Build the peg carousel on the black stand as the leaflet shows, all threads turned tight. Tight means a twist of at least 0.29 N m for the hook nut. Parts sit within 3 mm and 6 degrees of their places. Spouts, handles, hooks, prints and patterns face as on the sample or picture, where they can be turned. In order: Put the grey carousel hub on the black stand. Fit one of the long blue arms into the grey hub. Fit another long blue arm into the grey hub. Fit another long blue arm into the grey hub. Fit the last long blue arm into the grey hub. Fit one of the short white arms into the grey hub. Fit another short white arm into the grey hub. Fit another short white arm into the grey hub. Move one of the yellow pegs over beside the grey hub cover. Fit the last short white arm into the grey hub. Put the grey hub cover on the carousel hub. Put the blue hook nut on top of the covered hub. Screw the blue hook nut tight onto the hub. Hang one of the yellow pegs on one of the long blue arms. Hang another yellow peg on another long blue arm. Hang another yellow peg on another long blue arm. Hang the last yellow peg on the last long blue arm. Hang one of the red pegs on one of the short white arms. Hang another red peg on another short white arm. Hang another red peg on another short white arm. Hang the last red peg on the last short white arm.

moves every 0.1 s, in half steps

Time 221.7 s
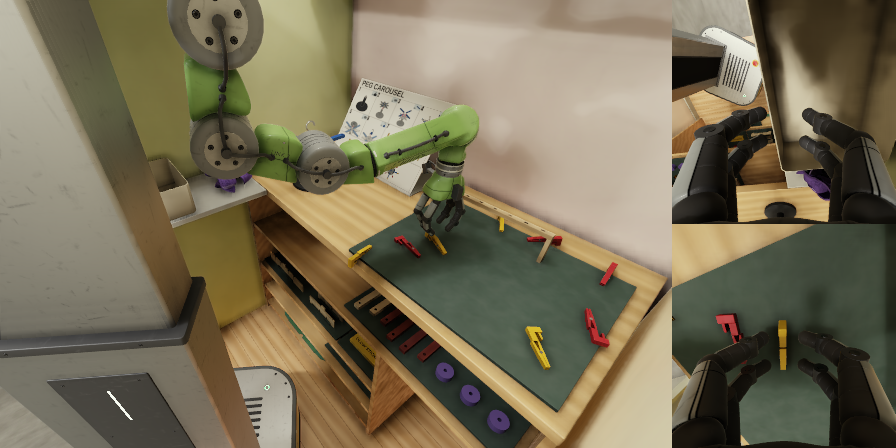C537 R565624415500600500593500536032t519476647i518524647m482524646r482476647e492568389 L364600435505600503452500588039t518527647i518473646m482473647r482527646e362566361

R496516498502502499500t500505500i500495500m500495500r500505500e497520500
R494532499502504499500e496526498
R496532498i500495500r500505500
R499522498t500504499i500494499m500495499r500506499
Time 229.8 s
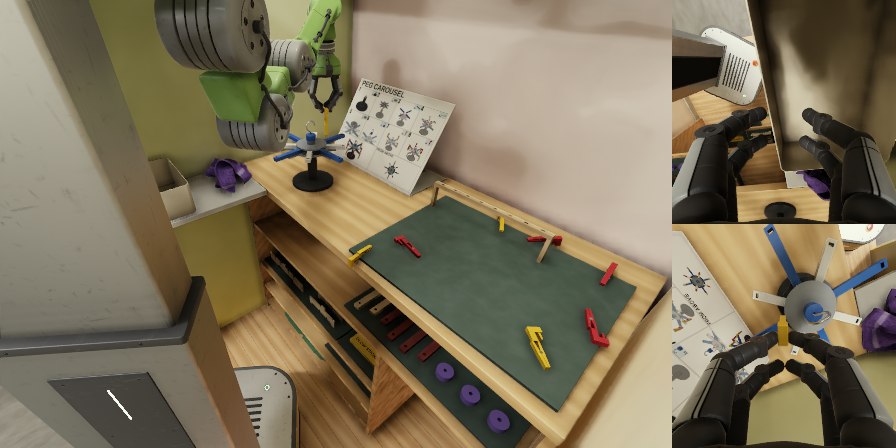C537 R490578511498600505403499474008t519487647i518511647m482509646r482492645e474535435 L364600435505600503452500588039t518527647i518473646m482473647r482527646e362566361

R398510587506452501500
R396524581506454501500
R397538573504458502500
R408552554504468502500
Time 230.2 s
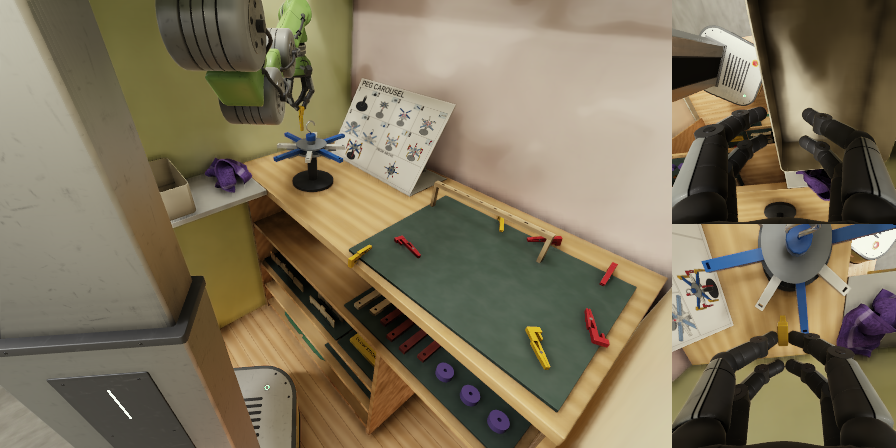C537 R467583529495600505418499443008t519487647i518511647m482509646r482492645e465531449 L364600435505600503452500588039t518527647i518473646m482473647r482527646e362566361

R424558535504478502500
R451554515504488502500
R477544500
R496532491
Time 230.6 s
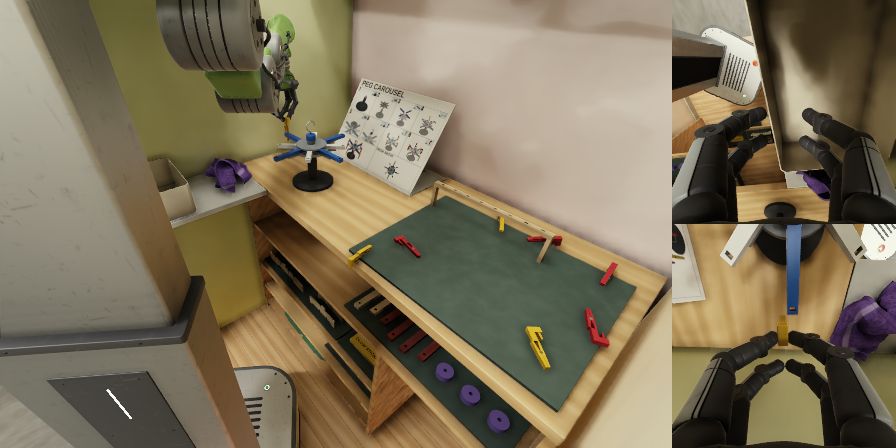C537 R455594534494600505425499434008t519487647i518511647m482509646r482492645e460535453 L364600435505600503452500588039t518527647i518473646m482473647r482527646e362566361

R503522490
R504510495
hold
hold
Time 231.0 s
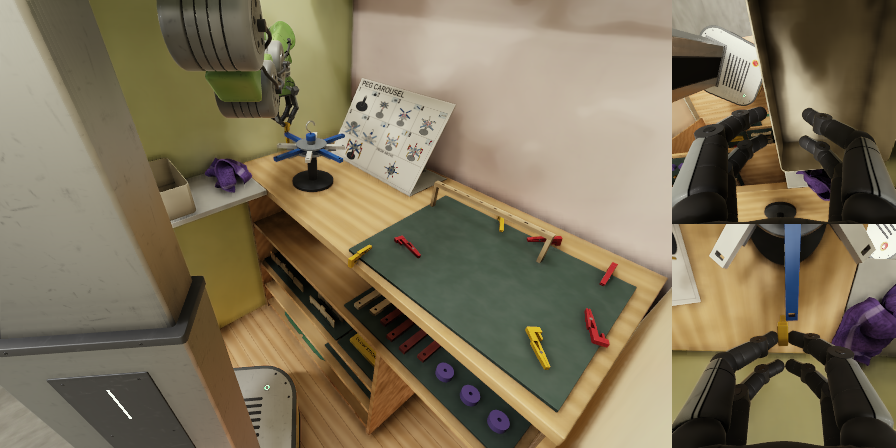C537 R455597533494600506425499434008t519487647i518511647m482509646r482492645e460538452 L364600435505600503452500588039t518527647i518473646m482473647r482527646e362566361

hold
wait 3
Ri499495498
hold
hold
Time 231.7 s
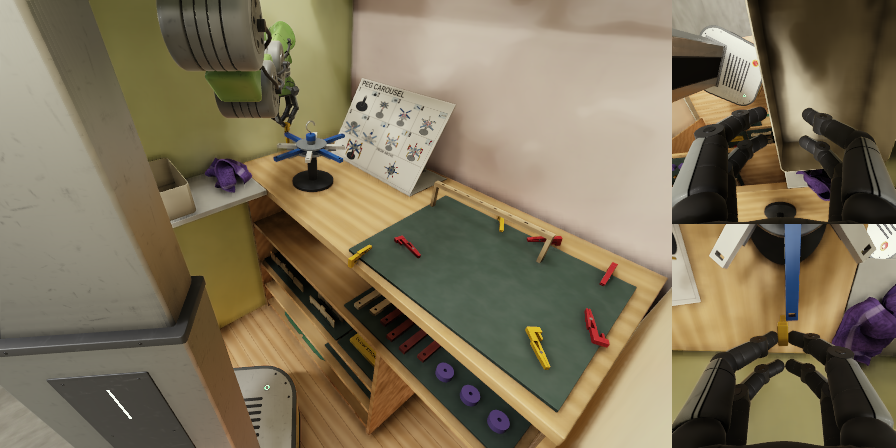C537 R456597533494600506425499434008t519487647i518511647m482509646r482492645e460538452 L364600435505600503452500588039t518527647i518473646m482473647r482527646e362566361

R498496487502500503500
R496496475506500505500
R498496477506500505500
R499498486
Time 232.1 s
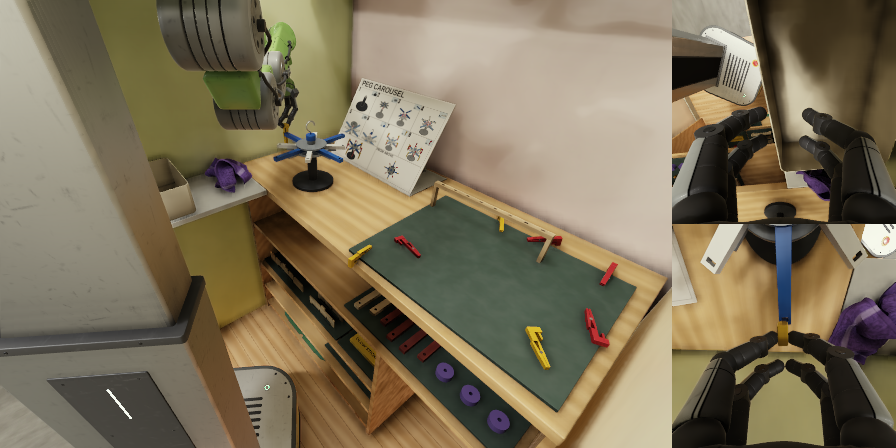C537 R455597530491599509425500434008t519487647i518511647m482509646r482492645e460543447 L364600435505600503452500588039t518527647i518473646m482473647r482527646e362566361

R500500493
R498502497
R499504498
R499506498i499495498
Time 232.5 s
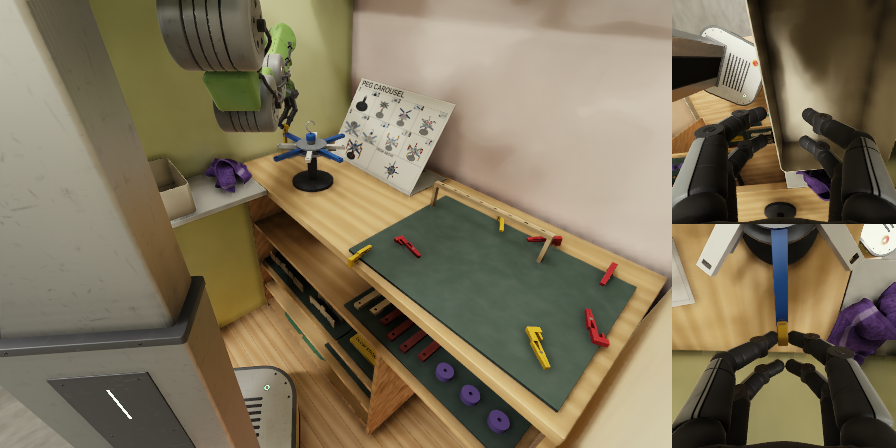C537 R455598529491599509425499434008t519487647i518511647m482509646r482492645e460544446 L364600435505600503452500588039t518527647i518473646m482473647r482527646e362566361

R500508497i499495498
R500508497501500502500i499495498
R500510497i499495498
R500510497i499495498
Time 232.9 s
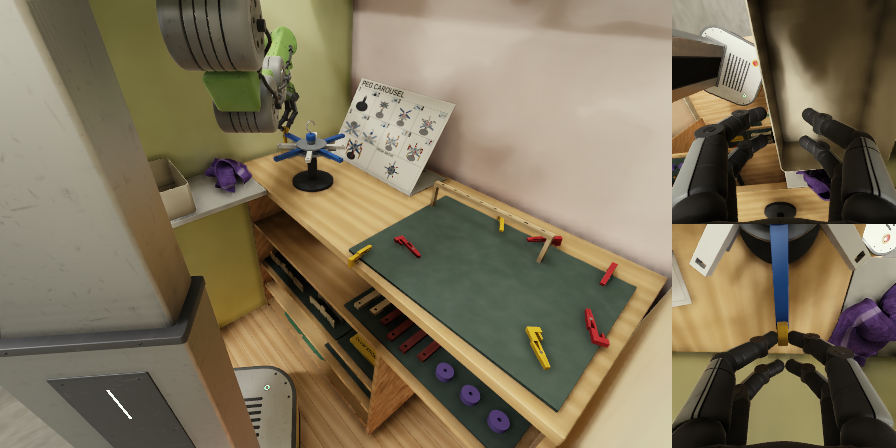C537 R455600529490599510425499434008t519487647i518511647m482509646r482492645e461545446 L364600435505600503452500588039t518527647i518473646m482473647r482527646e362566361

Ri499495498
R500500497i499495498
Ri499495498
Ri499495498
Ri499495498
Ri499495498
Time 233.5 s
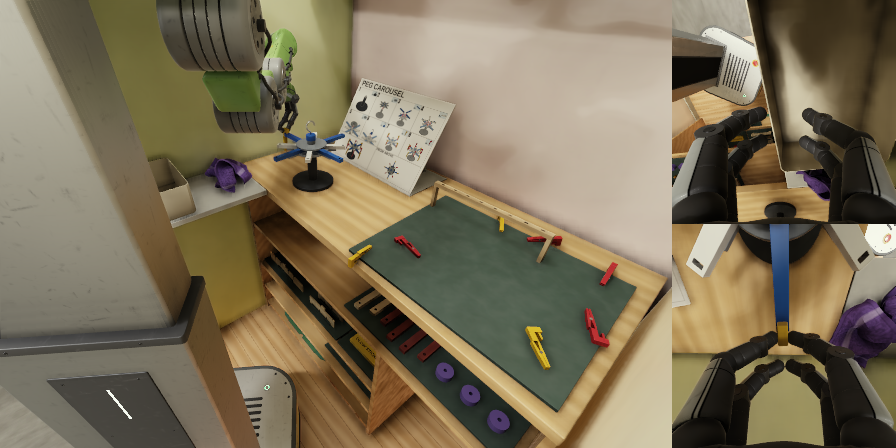C537 R455601529490599510425499434008t519487647i518511647m482509646r482492645e461545446 L364600435505600503452500588039t518527647i518473646m482473647r482527646e362566361

Ri499495498
Ri498495498
R502498499i498495498
Ri498496498
R500498497i498496498
Ri498495498
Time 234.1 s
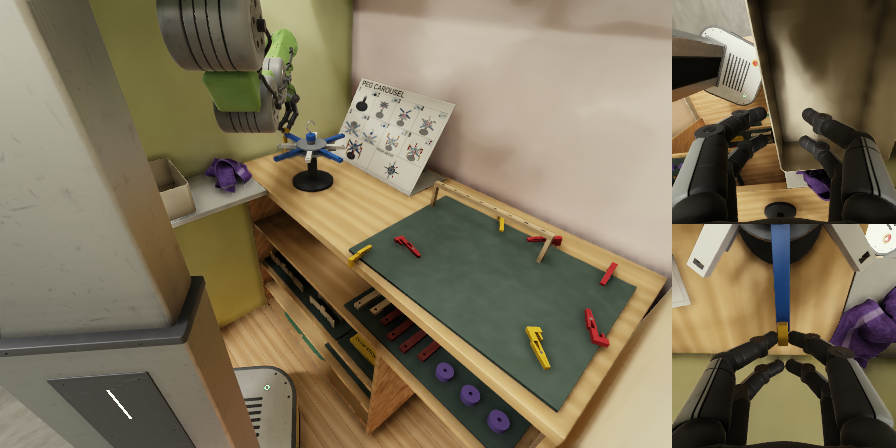C537 R455601529490599510425499434008t519487647i518511647m482509646r482492645e461545446 L364600435505600503452500588039t518527647i518473646m482473647r482527646e362566361

Rt500502499i499498499
R500500497t500499500i500500501
Ri500501500m500501500r500499500
R500500497t500498500i500501500m500502500r500498500
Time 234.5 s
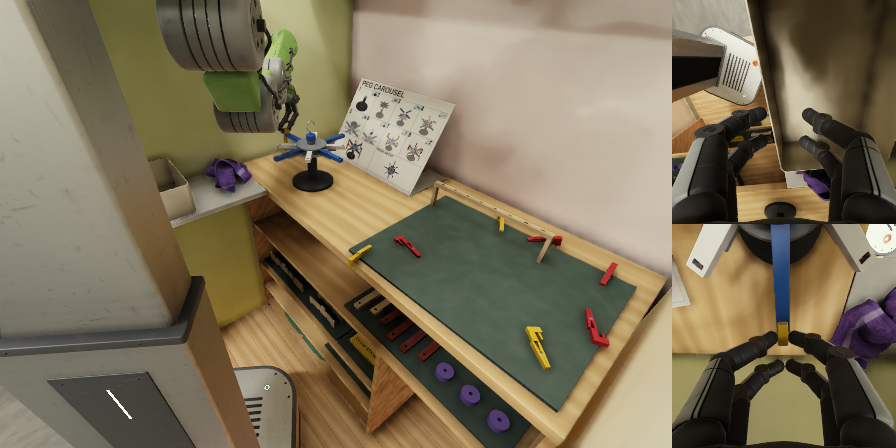C537 R455601529490599510425499434010t519486647i518513647m482509646r482492645e461545446 L364600435505600503452500588039t518527647i518473646m482473647r482527646e362566361

Rt500498500i500502499m500503500r500497500
Rt500497500i500503500m500504500r500496500
R499488496t500493500i500509500m500509501r500490501
R498468494t500494500m500509501r500490501
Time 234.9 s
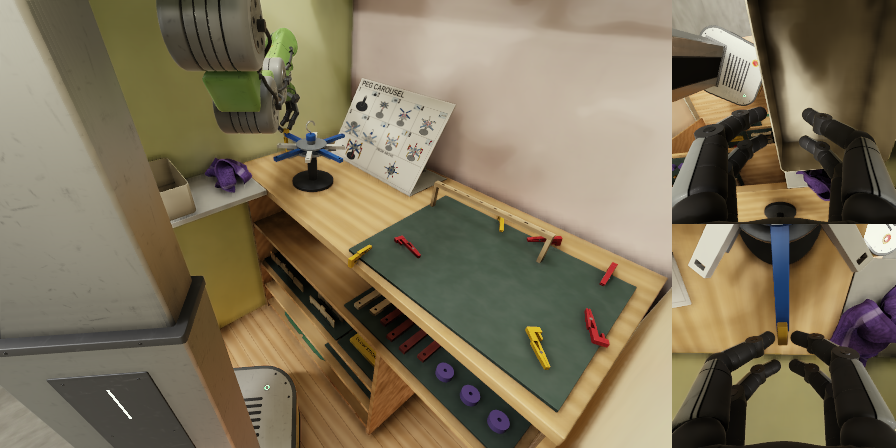C537 R455600529490599510425499434020t519481647i518517647m482515646r482486646e461545446 L364600435505600503452500588039t518527647i518473646m482473647r482527646e362566361

R497456480i500506500r500491501
R493452455499504498500
R489462423499512498500m500502500
R484476392496524498500
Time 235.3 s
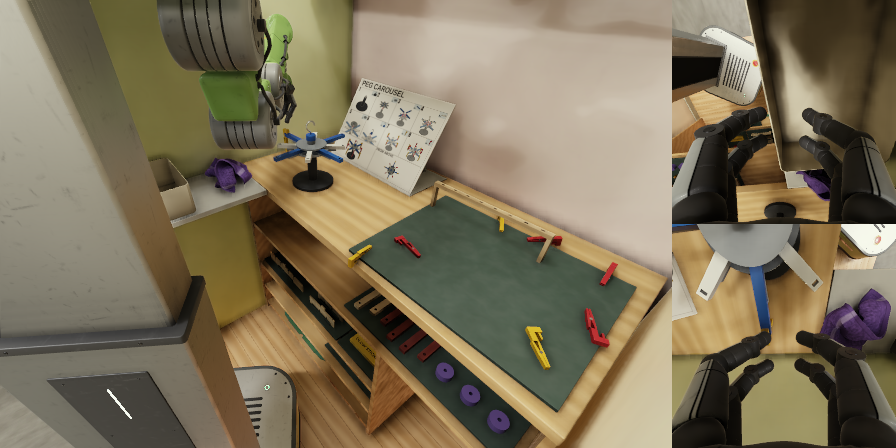C537 R453591517492599510420500439027t519479647i518521647m482520647r482479646e460547438 L364600435505600503452500588039t518527647i518473646m482473647r482527646e362566361

R479492373493538498500
R478502368492552496500
R480510367489560496500
R480514367488562497500
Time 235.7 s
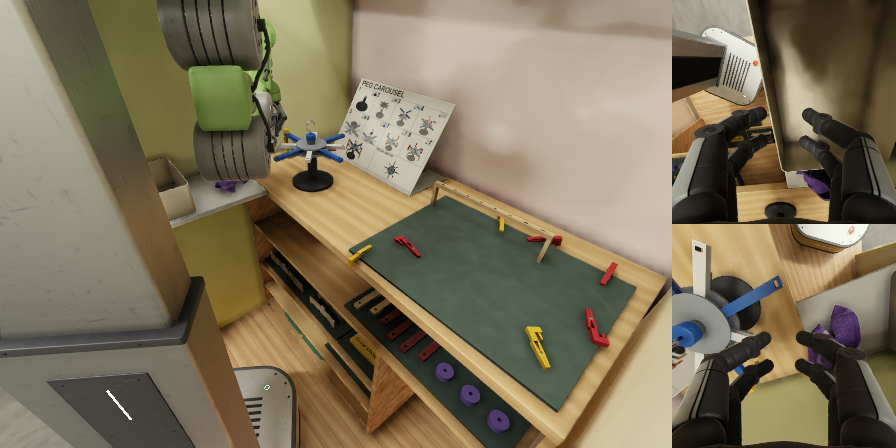C537 R449591488498600508403500475027t519479647i518521647m482521647r482479647e457555414 L364600435505600503452500588039t518527647i518473646m482473647r482527646e362566361

R481516369486562498500
R481518369487560500500
R483524378490552500500
R487528392490538500500
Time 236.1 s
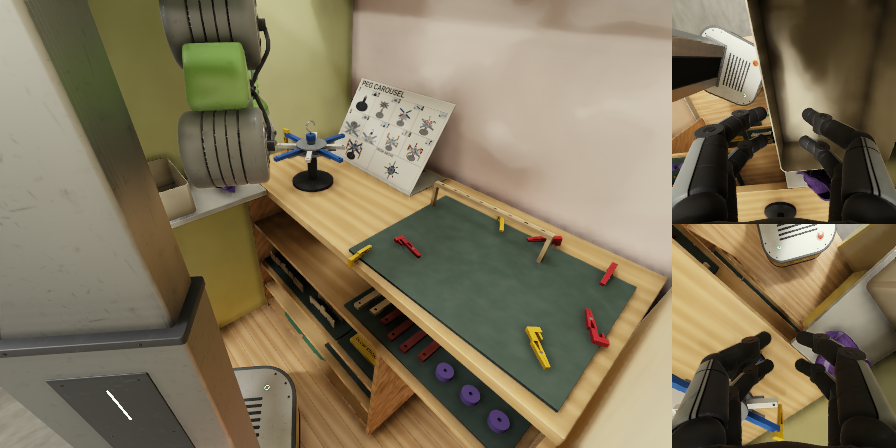C537 R445596461500600503401500516027t519479647i518521647m482521647r482479647e458561392 L364600435505600503452500588039t518527647i518473646m482473647r482527646e362566362

R490532417493524500500
R494534449
R497532472
R499524488497502500500
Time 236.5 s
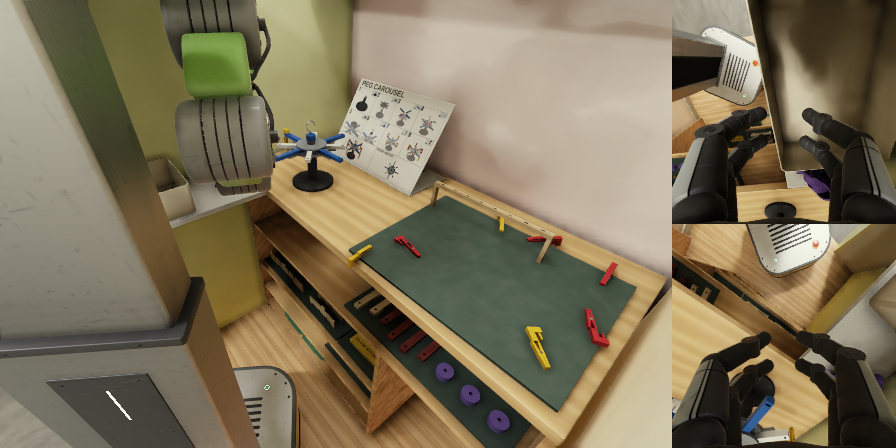C537 R444602451500600501403500523027t519479647i518521647m482521647r482479647e460566381 L364600435505600503452500588039t518527647i518473646m482473647r482527646e362566362

R499516496
hold
R500500497
hold
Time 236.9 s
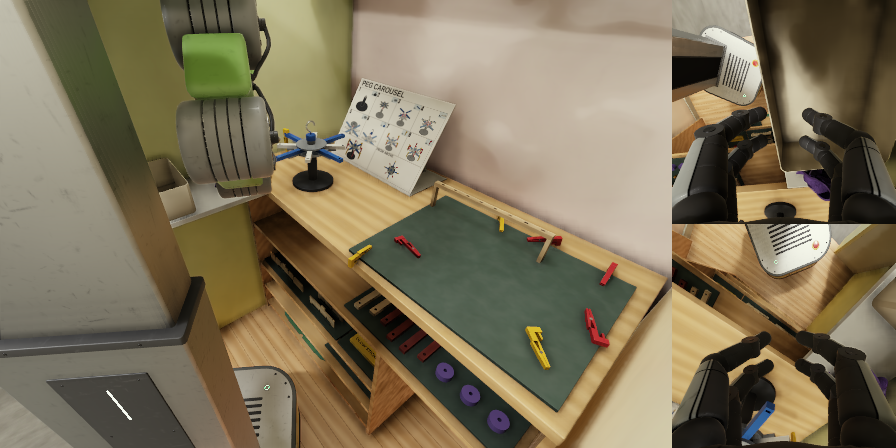C537 R444604451500600500403500524027t519479647i518521647m482521647r482479647e460567381 L364600435505600503452500588039t518527647i518473646m482473647r482527646e362566362

hold
B499498497
B497495487
B494490473
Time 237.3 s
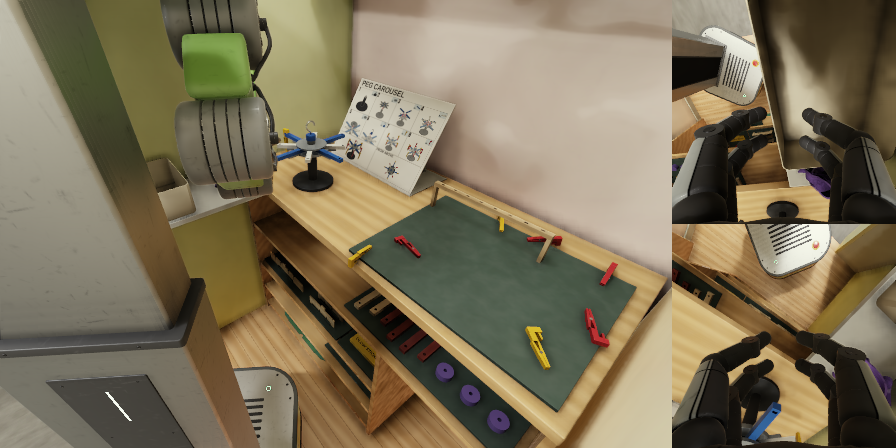C537 R448604450500600500403501526027t519479647i518521647m482521647r482479647e461567379 L367601436505600503454500589039t518527647i518473646m482473647r482527646e363566362

B490485459
B487481447
B485478438
B483476432
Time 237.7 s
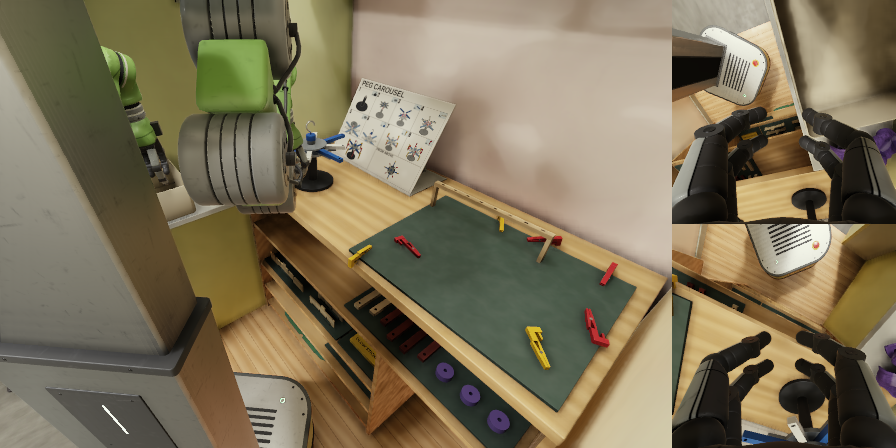C537 R473604437500600500409500542027t519479647i518521647m482521647r482479647e473567367 L391600436505600502470500595039t518527647i518473646m482473647r482527646e373566364

B482475429
B482475428
B483476430
B484478436
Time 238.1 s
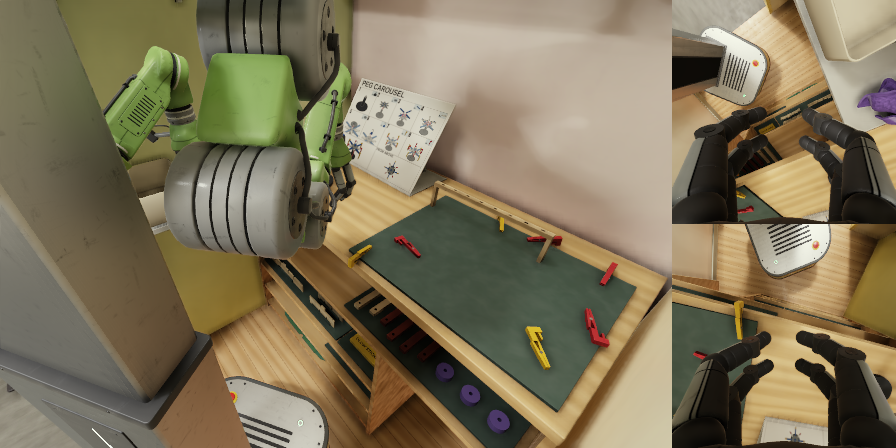C537 R500604414500600500420500560027t519479647i518521647m482521647r482479647e485567346 L420600432505600501491500600039t518527647i518473646m482473647r482527646e388566365

B486481445
B489484456
B493489468
B496494482
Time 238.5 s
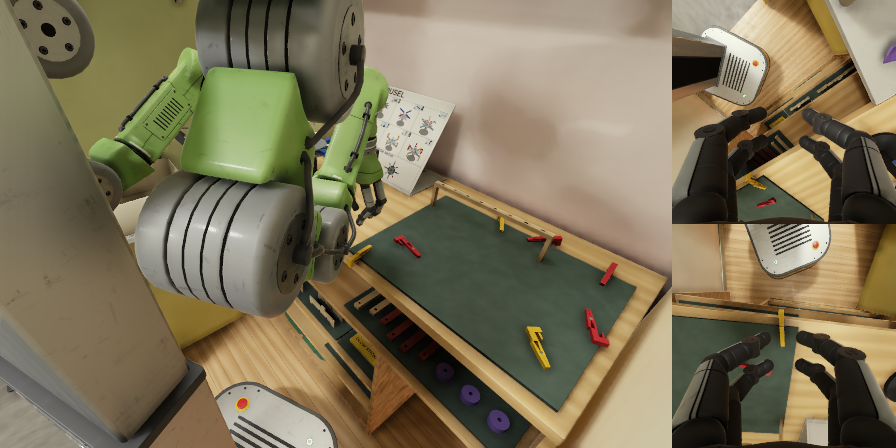C537 R514604399500600500428500570027t519479647i518521647m482521647r482479647e491567332 L436600426505600500503500600039t518527647i518473646m482473647r482527646e397566364

hold
hold
hold
hold
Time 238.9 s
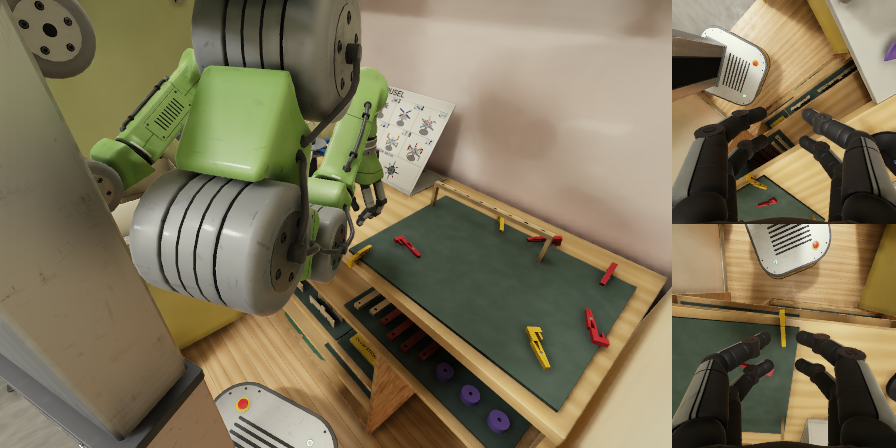C537 R513604400500600500429500570027t519479647i518521647m482521647r482479647e491567331 L436600427506600500504500600039t518527647i518473646m482473647r482527646e397566364

hold
hold
R502520496t500502499i500498499m500499500r500501500
R499544497t500503499i500495498m500497499r500503499e497522490
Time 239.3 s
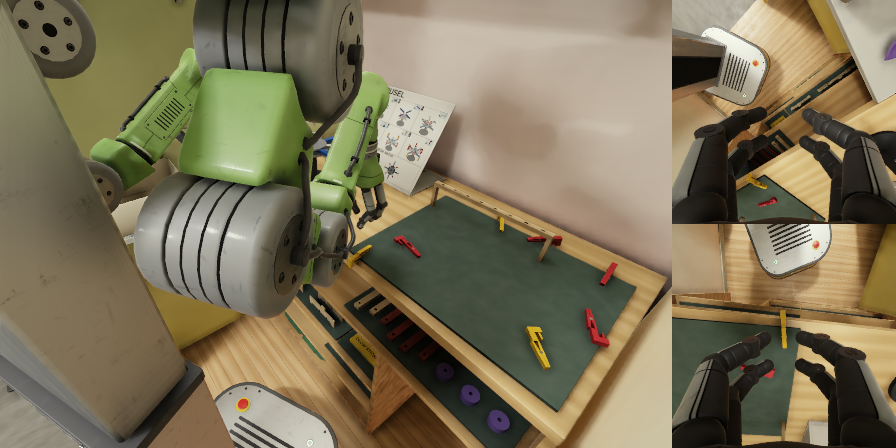C537 R514607399500600500429500570025t519479646i518521647m482521646r482479646e491568331 L436600426506600500504500600039t518527647i518473646m482473647r482527646e397566364

R499568497t500503500i500497500m500498500r500502500e495528485 Le500498500
R500582496502500501500t500502499i500497499m500497499r500503499
R502572496t500501500i500498500
R502552496i500499500m500499500r500501500
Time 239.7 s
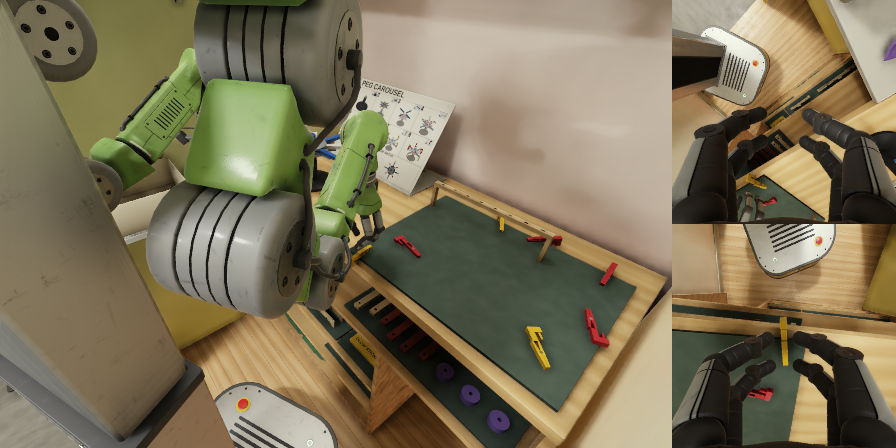C537 R514622399499600500429499570019t519482646i518517646m482518646r482482646e490576328 L436600426506600500504500600039t518527647i518473646m482473647r482527646e397566364

R501534498t500501500i500498500m500498500r500502500
R500520500
R499510497t500500501i500501501m500501501r500500501
Rr500499501
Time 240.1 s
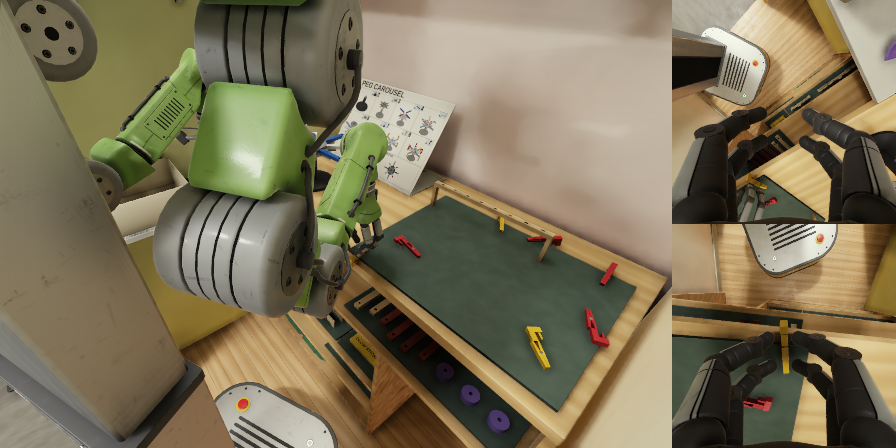C537 R514627398500600500429499570018t519482646i518517646m482517646r482483646e490579327 L436600426506600500504500600039t518527647i518473646m482473647r482527646e397566364

hold
Ri500501500
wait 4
R499500502
hold
hold
hold
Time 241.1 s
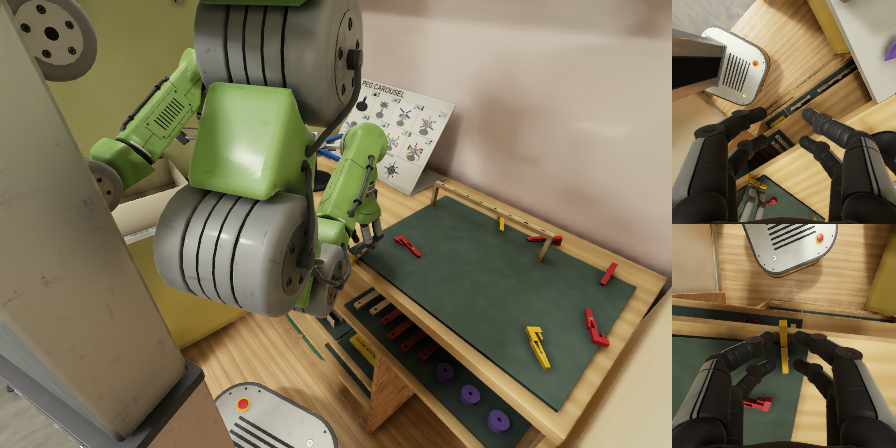C537 R514627399499600500429499570020t519482647i518518647m482518647r482482647e490579327 L436600426506600500504500600039t518527647i518473646m482473647r482527646e397566364

R496516498500496500500e498498495
R494532498
R497532497500498500500
R500524500502498501500
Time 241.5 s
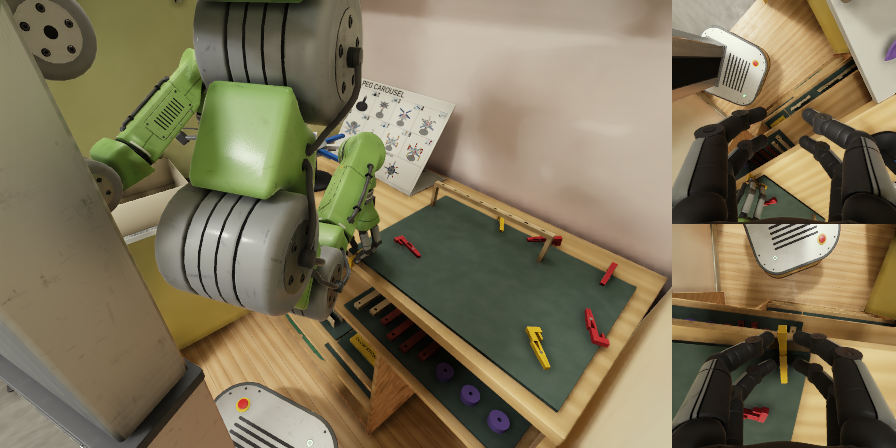C537 R513632399499600500427500568020t519482647i518518647m482518647r482482647e489580326 L436600426506600500504500600039t518527647i518473646m482473647r482527646e397566364

R500514500
R501506498
hold
Rr500499500
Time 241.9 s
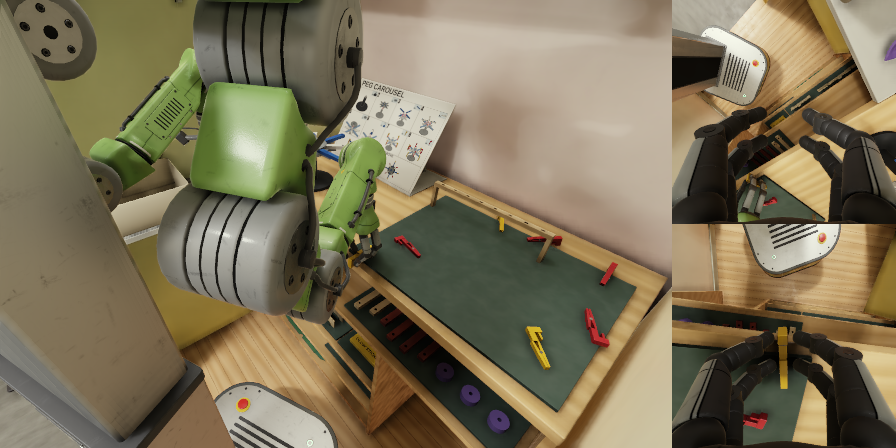C537 R513634399499600501427499568020t519482647i518518647m482518647r482482646e489581326 L436600426506600500504500600039t518527647i518473646m482473647r482527646e397566364

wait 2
Rt500506500i500495500m500495500r500504501
hold
Rt500506500i500495500m500494500r500505500
R498502499t500506500i500495500m500494500r500506500
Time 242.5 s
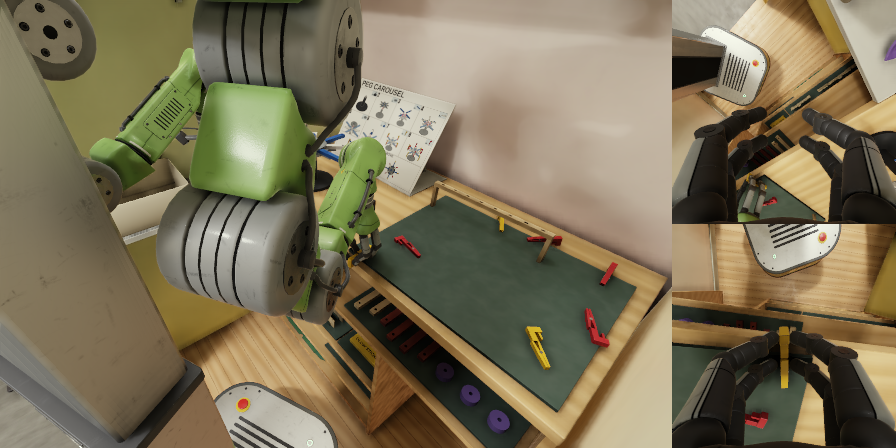C537 R513634398499600501427499568010t519488647i518514647m482513647r482484647e489581326 L436600426506600500504500600039t518527647i518473646m482473647r482527646e397566364

Rt500506500i500494500m500494500r500507500
Rt500501499i500499499m500494499r500507499
Rm500494500r500508499
Rm500497500r500509499
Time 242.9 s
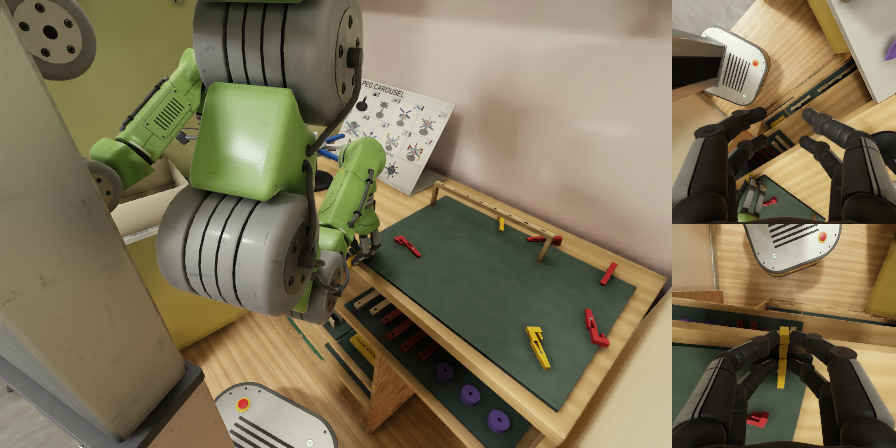C537 R513633398500600501427499568009t519488647i518514647m482509647r482486648e489580326 L436600426506600500504500600039t518527647i518473646m482473647r482527646e397566364

Rt500506498i500494498m500497498r500507497
hold
Ri500494499m500497498
Rm500496498
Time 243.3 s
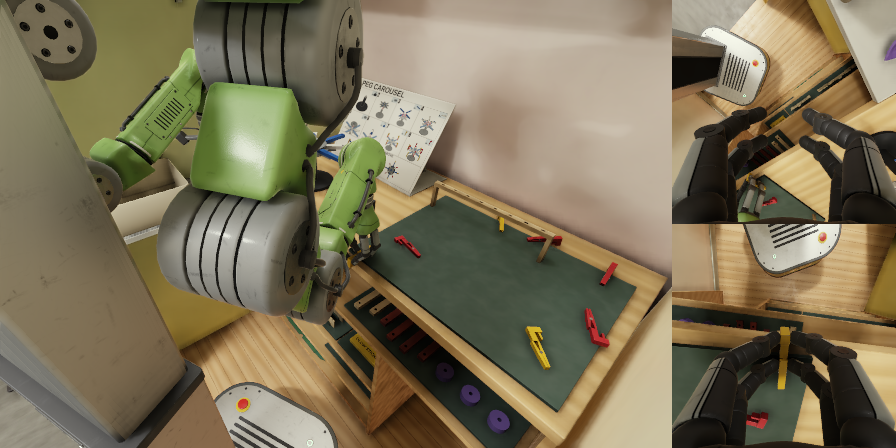C537 R513634398499600501427499568008t519490647i518514647m482509647r482487647e489581326 L436600426506600500504500600039t518527647i518473646m482473647r482527646e397566364

hold
hold
R500484500
R503464503500500500500
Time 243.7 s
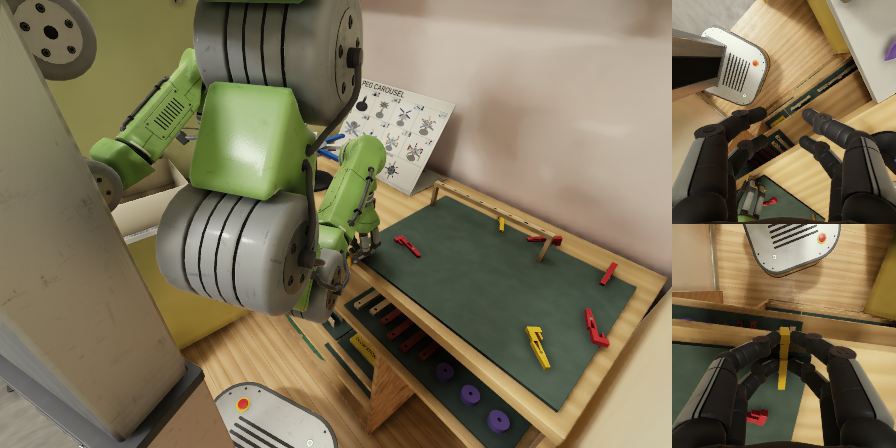C537 R513631399499600501427499568008t519490647i518513647m482509646r482487647e489580326 L436600426506600500504500600039t518527647i518473646m482473647r482527646e397566364

R517452511
R535450521
R563458536500504500500
R585472550498510499500
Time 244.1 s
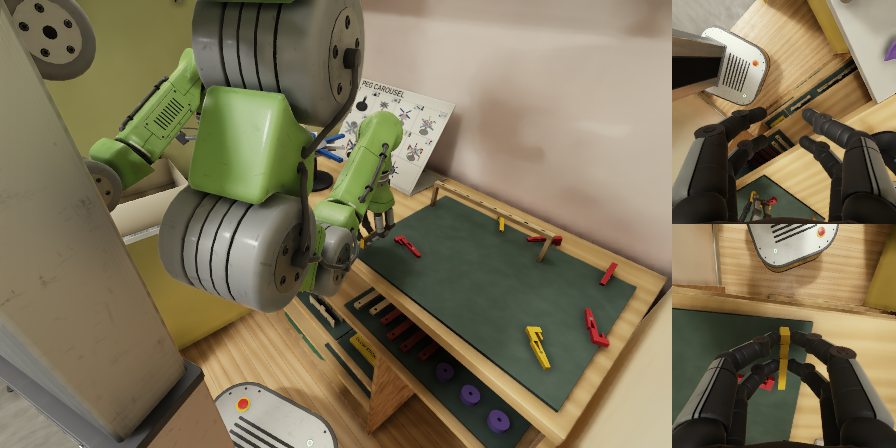C537 R524622405499600501428499570008t519490647i518513647m482510646r482487647e493576334 L436600426506600500504500600039t518527647i518473646m482473647r482527646e397566364

R600484558498514499500
R604492562501514498500i500493498m500495498r500504499
R606496563501512498500
R604498564501510498500
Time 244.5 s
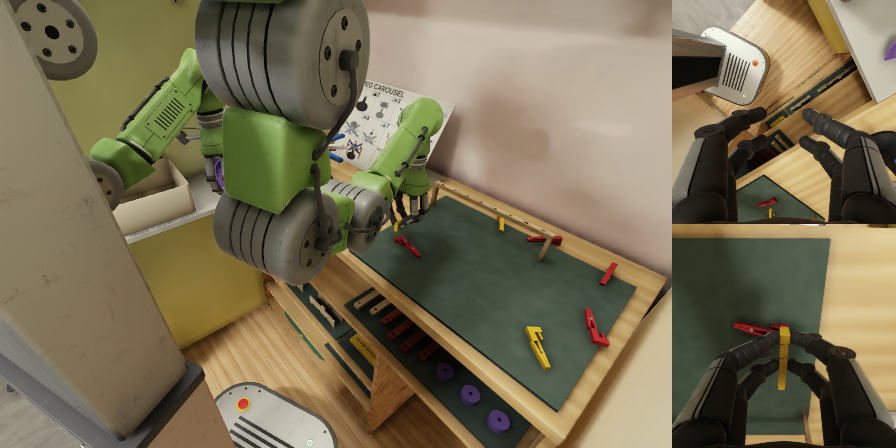C537 R547621419499600499436500576007t519490647i518513647m482509646r482487647e505573353 L436600427506600500504500600039t518527647i518473646m482473647r482527646e397566364

R602500563501506498500
R594500560
R578500553
R562500545
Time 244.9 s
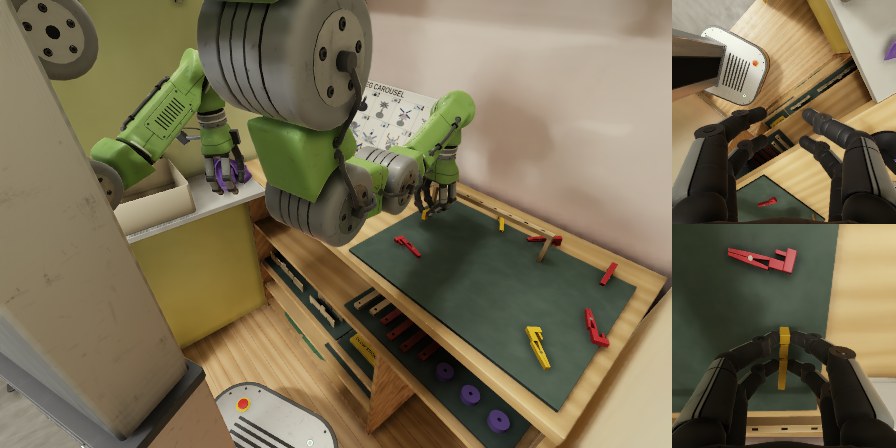C537 R566621431499600499437500578007t519490647i518513647m482509646r482487647e520566369 L436600427506600500504500600039t518527647i518473646m482473647r482527646e397566364

R549498539
R542492534
R532476528
R524458521
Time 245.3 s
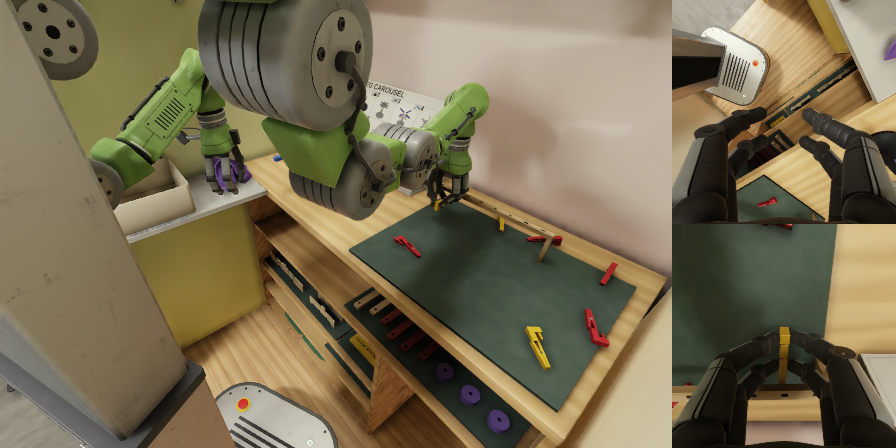C537 R575618438499600499437500578007t519490647i518513647m482509646r482487647e528559377 L436600426506600500504500600039t518527647i518473646m482473647r482527646e397566364

R519448516
R519444516
R522450520t500504499m500499500r500503499e521450524
R531460525
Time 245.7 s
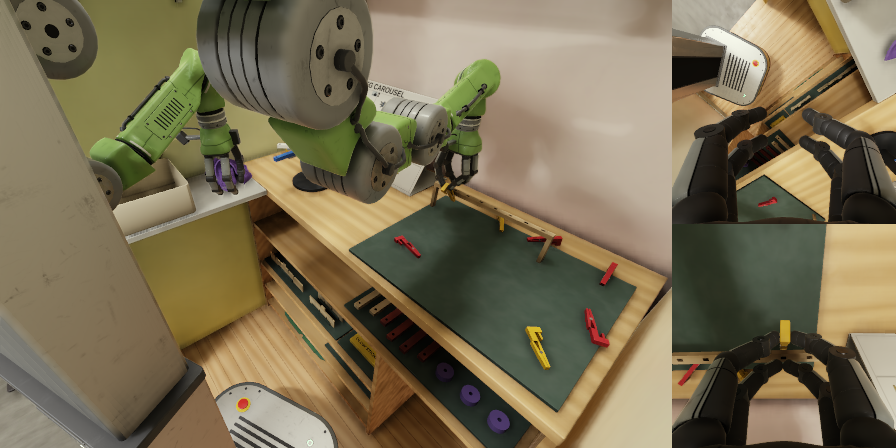C537 R580607443499600500437500577008t519490647i518513648m482506645r482491646e532550381 L436600426506600500504500600039t518527647i518473646m482473647r482527646e397566364

R534474527
R533484524
R525490519
R514494512
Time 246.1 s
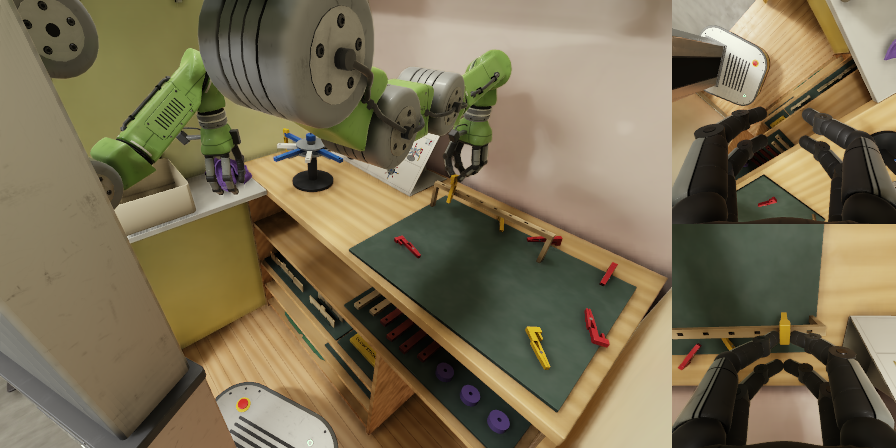C537 R587604448499600499437500577008t519490648i518513648m482506645r482491646e538540388 L436600427506600500504500600039t518527647i518473646m482473647r482527646e397566364

R505496504
hold
hold
R498498499501500498500
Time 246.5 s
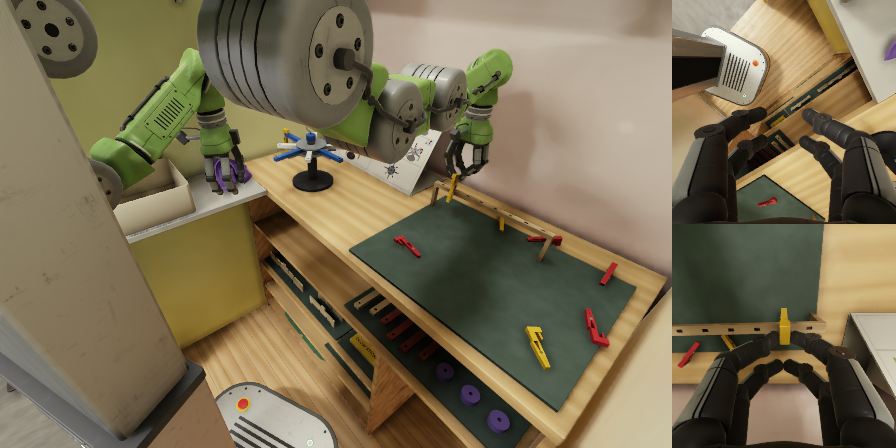C537 R587604448500600500437500578008t519490648i518513648m482506645r482491646e539538388 L436600426506600500504500600039t518527647i518473646m482473647r482527646e397566364

R498498499
hold
hold
hold
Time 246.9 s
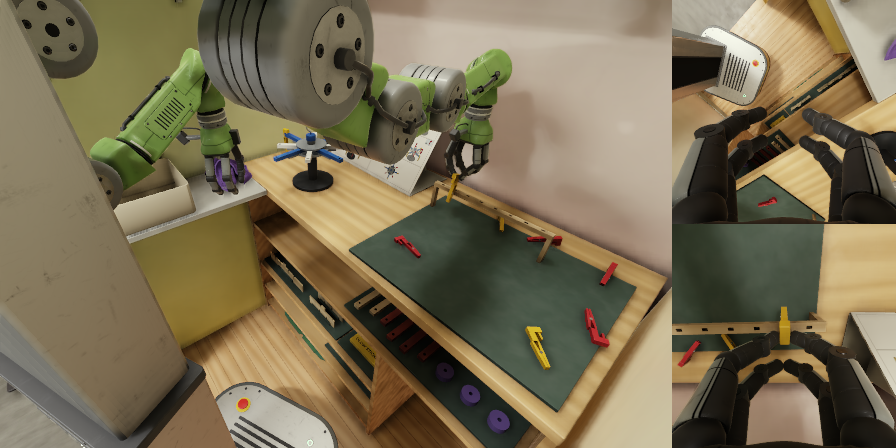C537 R587604449500600500437500578007t519490648i518513648m482506645r482491646e539538388 L436600426506600500504500600039t518527647i518473646m482473647r482527646e397566364

R495496496
hold
hold
hold
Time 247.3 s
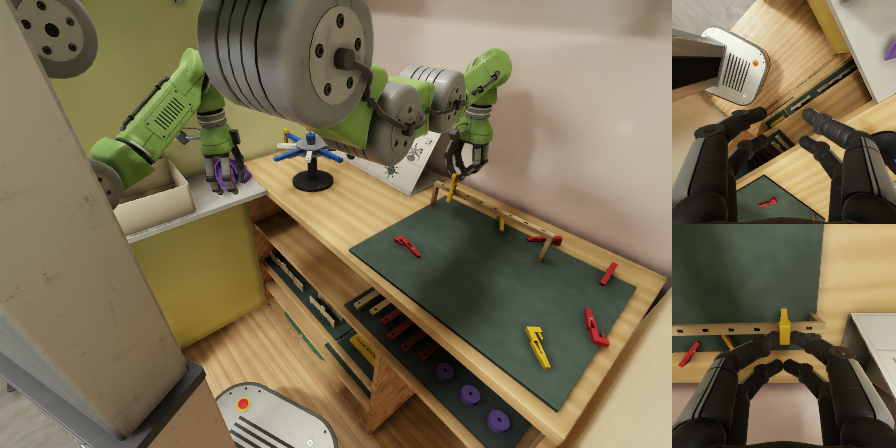C537 R587604448500600500437500578007t519489648i518513648m482506645r482491646e538539388 L436600426506600500504500600039t518527647i518473646m482473647r482527646e397566364

R486494488
R473488481
R470470483500502500500
R466450493499506502500
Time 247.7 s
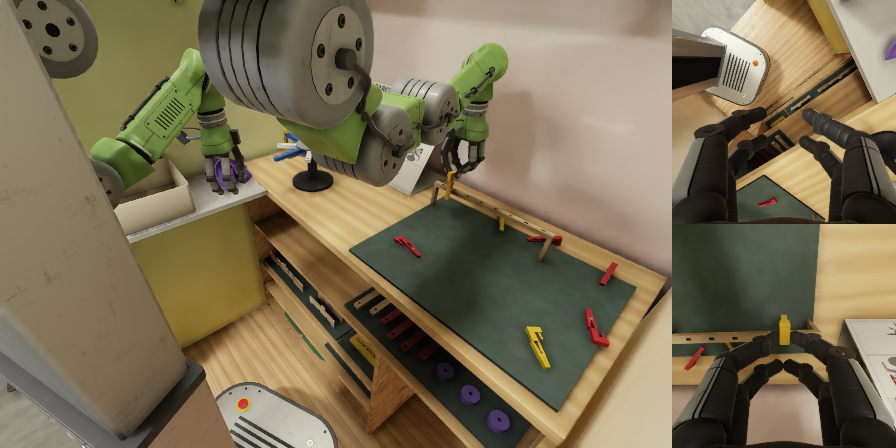C537 R582599446500600500438500578008t519489648i518513648m482506645r482491646e535543385 L436600426506600500504500600039t518527647i518473646m482473647r482527646e397566364

R444448505497518507500
R422456516495536511500
R404468524496554516500
R391478529498568521500
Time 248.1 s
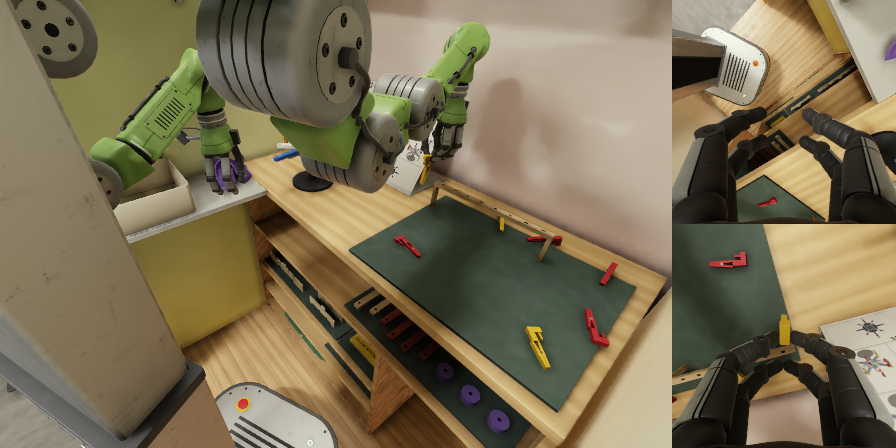C537 R564591450491600500465497594008t519489648i518513648m482506645r482491646e529542386 L436600427506600500504500600039t518527647i518473646m482473647r482527646e397566364

R384488530501576524500
R385494529505578526500
R384498530509580525500e457560483
R386504531512578524500
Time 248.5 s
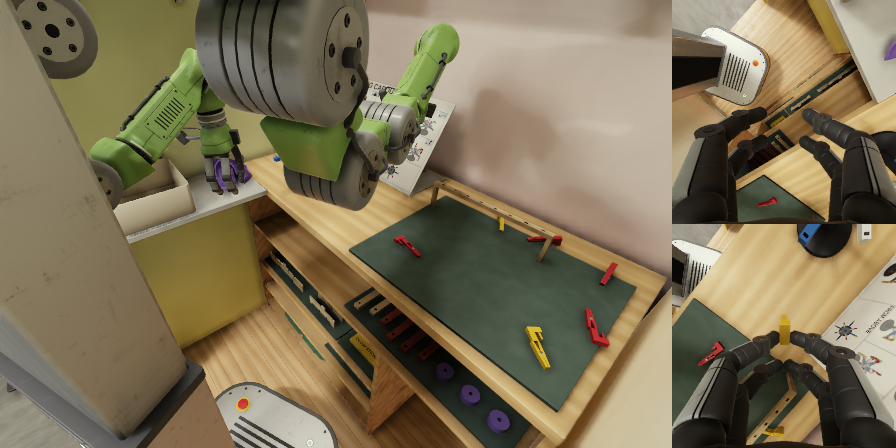C537 R539590458478596515524491597008t519489648i518513648m482506645r482491646e520552384 L436600426506600500504500600039t518527647i518473646m482473647r482527646e397566364

R386512531512576522500
R392518532514572519500
R411524528512556513500
R432526524510540508500
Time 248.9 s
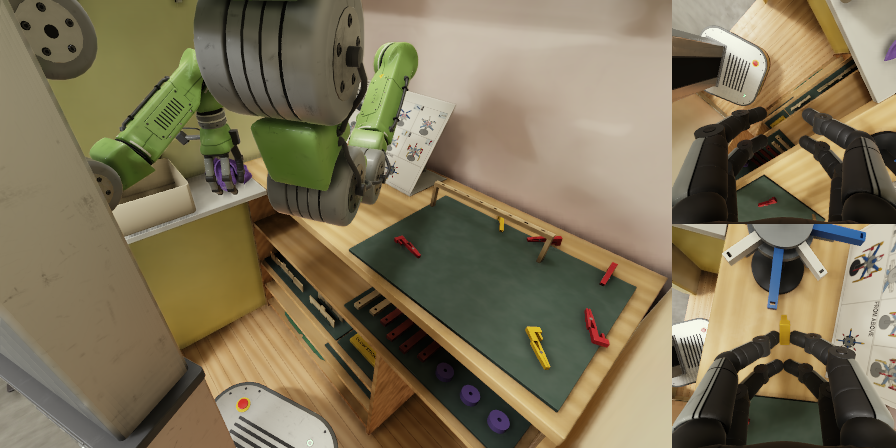C537 R518594465479592534566488574007t519489648i518513648m482506645r482491646e509569379 L436600426506600500504500600039t518527647i518473646m482473647r482527646e397566364

R456526517507522505500
R474526511
R486520507
R491512505
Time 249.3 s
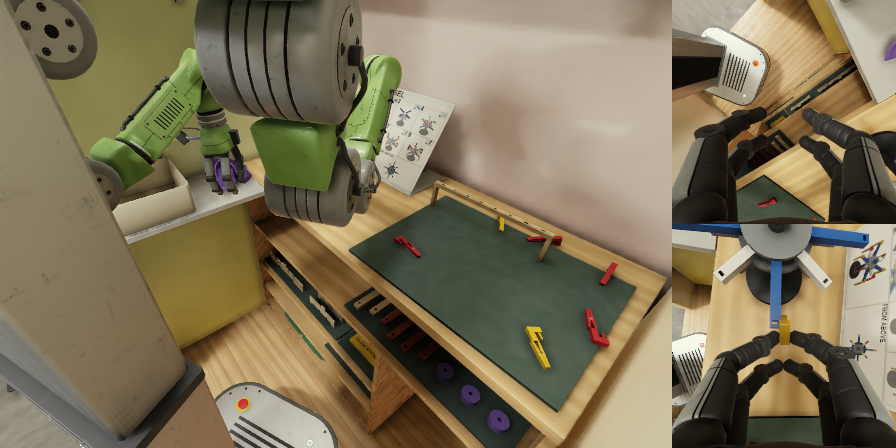C537 R513600468479591537571488569007t519489648i518513648m482506645r482491646e505573377 L436600427506600500504500600039t518527647i518473646m482473647r482527646e397566364

hold
R499500497
hold
hold
hold
